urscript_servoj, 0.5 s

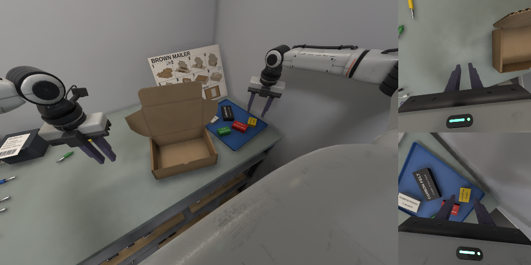R joints 112 77 -122 84 92 -77 61, 442 -546 83, 4 -6 -100, -82 -57 0, 58. L joints 103 23 -107 87 103 -79 45, 499 98 123, 0 0 -100, -27 -96 0, 24. Torso joints 398. Base. Head -31 48. Camera 138 -40 515, 57 -34 -74, -52 -86 0
servoj([1.9473, 1.3374, -2.1370, 1.4691, 1.6078, -1.3493, 1.0731]) # right
rq_move(140) # right
servoj([1.7979, 0.4048, -1.8650, 1.5103, 1.7989, -1.3835, 0.7793]) # left
rq_move(208) # left
set_torso([0.398])
set_base([0.000, 0.000, 0.0000])
set_head([-0.5410, 0.8393])

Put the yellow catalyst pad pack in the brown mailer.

servoj([1.7962, 1.3049, -2.1550, 1.4242, 1.6240, -1.1826, 1.0659]) # right
